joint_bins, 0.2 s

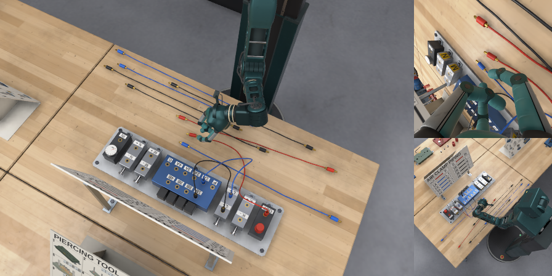R joints -25 7 109 -78 -107 -97, 448 -30 80, 31 -48 -82, -1 86 -50, 30, tips 0 29 107, 17 10 152, -18 10 152. Torso joints 670. Base. Camera 975 245 1233, -40 -19 -90, -46 89 2

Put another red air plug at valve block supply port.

123 127 98 114 135 120 51 128 128 128 128 128 128 128 128 128 128 128 128 128
